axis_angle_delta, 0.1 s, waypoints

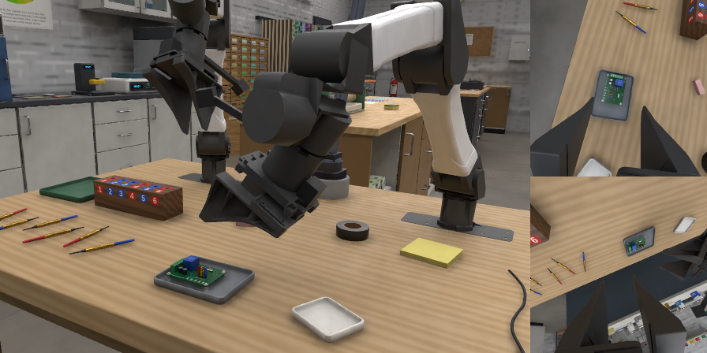R 384 -83 196, 49 22 -84, -2 97 24, 40. L 512 71 116, 3 -55 -84, -100 -7 2, 70. Camera 961 411 293, -83 -51 -24, -53 85 2

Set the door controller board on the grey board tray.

done
